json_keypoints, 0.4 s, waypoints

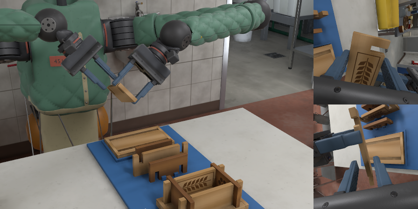R 662 37 218, 30 62 -72, 23 -78 -58, 30. L 720 74 205, 24 -77 -59, -29 -64 72, 61. Camera 1665 -174 597, -86 31 -41, 34 94 0
{"right": {"points": [626.3, -38.0, 304.5, 656.3, 56.3, 232.1, 667.6, 17.5, 203.3]}, "left": {"points": [691.7, 166.7, 275.8, 708.6, 48.3, 234.1, 732.1, 100.0, 176.0]}}

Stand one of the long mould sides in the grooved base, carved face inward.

{"right": {"points": [635.9, -20.3, 283.8, 666.0, 73.9, 211.6, 677.2, 35.2, 182.7]}, "left": {"points": [692.2, 167.1, 275.5, 710.5, 51.8, 230.3, 731.1, 97.2, 179.2]}}
